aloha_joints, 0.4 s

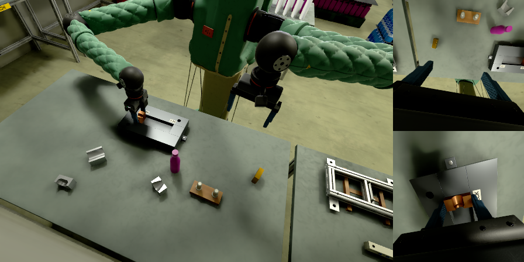R joints 79 44 -84 119 -98 92 -24, 654 -113 62, 0 0 -100, -99 -15 0, 56. L joints 118 64 -100 118 108 -97 55, 641 331 326, 0 0 -100, 0 -100 0, 110. Torso joints 641. Base. Camera 1098 354 763, -57 -23 -79, -48 87 9
[2.053, 1.110, -1.740, 2.060, 1.878, -1.701, 0.953, 1.00, 1.372, 0.760, -1.470, 2.077, -1.717, 1.602, -0.412, 0.51, 0.641, 0.000, 0.000, 0.000]

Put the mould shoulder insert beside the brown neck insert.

[2.053, 1.111, -1.740, 2.060, 1.878, -1.701, 0.953, 1.00, 1.372, 0.759, -1.470, 2.077, -1.717, 1.603, -0.413, 0.64, 0.641, 0.000, 0.000, 0.000]
